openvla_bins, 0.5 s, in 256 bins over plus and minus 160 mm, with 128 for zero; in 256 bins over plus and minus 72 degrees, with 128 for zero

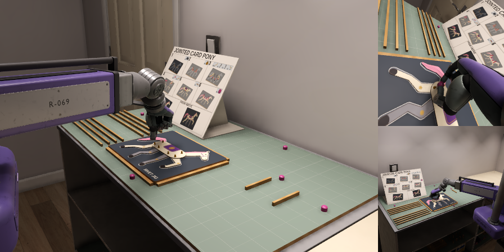R -105 39 1124, 1 95 32, 13 -32 94, 0, tips 18 36 103, 19 60 104, 7 33 70, -8 28 65, -17 31 57. Base. Camera 452, 0 -94 -33

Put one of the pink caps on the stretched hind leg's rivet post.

128 138 133 128 128 128 0 128 128 128 128 128 128 128 128 128 128 128 128 128 128 128 128 128 128
